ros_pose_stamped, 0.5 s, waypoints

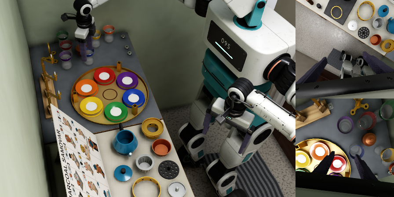R 474 -517 116, 0 0 -100, -69 -72 0, 72. L 300 240 258, 0 0 -100, 43 -90 0, 128. Base. Camera 957 722 1352, -36 -53 -76, -86 51 5
right_pose: {position: {x: 0.4738, y: -0.5168, z: 0.1162}, orientation: {x: -0.928, y: 0.372, z: 0.000, w: 0.002}}
right_gripper: {position: 0.0718}
left_pose: {position: {x: 0.2998, y: 0.2404, z: 0.2584}, orientation: {x: -0.975, y: -0.222, z: 0.000, w: 0.001}}
left_gripper: {position: 0.1280}
base: {forward: 0.0000, left: 0.0000, turn_left: 0.000}

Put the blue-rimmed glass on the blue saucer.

right_pose: {position: {x: 0.4512, y: -0.5557, z: 0.1168}, orientation: {x: -0.928, y: 0.372, z: 0.001, w: 0.000}}
left_pose: {position: {x: 0.2999, y: 0.2404, z: 0.2585}, orientation: {x: -0.975, y: -0.222, z: 0.000, w: 0.001}}
